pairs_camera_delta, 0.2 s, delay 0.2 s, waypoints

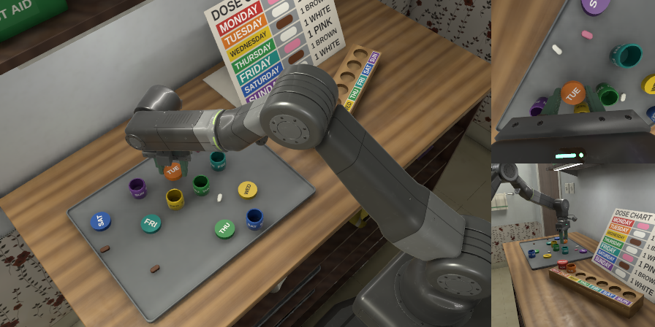R -177 15 1179, 1 58 81, 99 9 -8, 46. Base. Camera 1856, -2 -58 -81

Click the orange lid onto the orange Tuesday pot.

position x=+37 y=-44 z=-31 rotation rx=+0.1 ry=+0.2 rz=-0.1 grip=-10 | base forward=+0 left=+0 turn_left=+0.0
